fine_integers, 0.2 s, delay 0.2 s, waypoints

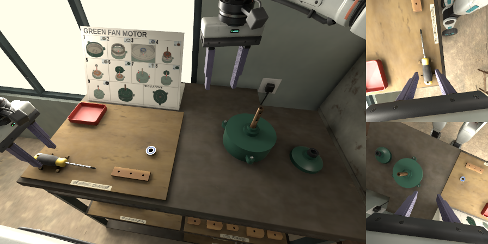R 568 -3 234, 0 0 -100, -29 96 0, 64. L 329 497 64, 0 0 -100, -100 -5 0, 56. Base. Head 12 49. Camera 146 16 533, 64 14 -75, 21 -98 0
56756,-339,23384,-4608,31034,-37,6385,32903,49691,6392,-22770,21624,-62,5565,0,0,0,2103,8513

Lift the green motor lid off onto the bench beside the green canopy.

56697,-365,23467,-4608,31031,-39,6385,32918,49741,8430,-22817,21662,27,5565,-1,-1,7,2099,8510
